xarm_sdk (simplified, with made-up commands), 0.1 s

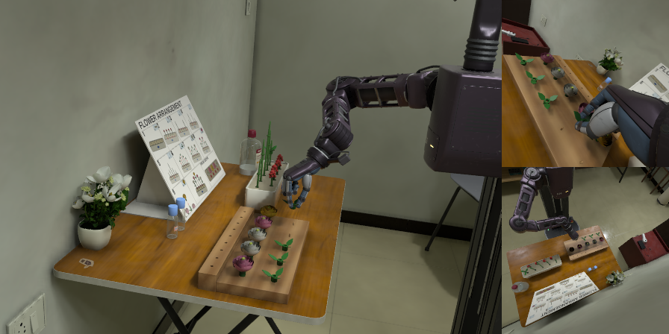R 418 -28 113, 2 15 -99, 94 33 7, 0, tips 13 29 104, 14 47 106, 5 37 58, -9 35 52, -18 33 47. Base. Camera 419 1238 616, 9 -95 -31, -99 -11 7
arm.set_servo_cartesian([417.9, -28.3, 113.1, 175.9, -8.0, 110.1])
arm.set_gripper_position(0)
arm.move_thumb(12.6, 29.3, 104.4)
arm.move_index(13.8, 47.1, 105.9)
arm.move_middle(5.2, 36.8, 58.3)
arm.move_ring(-8.6, 34.7, 51.9)
arm.move_little(-18.3, 33.1, 47.0)
base.move(0.0, 0.0, 0.0)

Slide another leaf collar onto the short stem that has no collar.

arm.set_servo_cartesian([430.1, -63.3, 158.6, 175.9, -8.1, 111.0])
arm.set_gripper_position(3)
arm.move_thumb(13.4, 34.3, 103.3)
arm.move_index(14.1, 42.8, 104.8)
arm.move_middle(5.1, 36.8, 58.5)
arm.move_ring(-8.8, 34.9, 51.7)
arm.move_little(-18.1, 33.1, 47.2)
base.move(0.1, -0.2, 0.0)
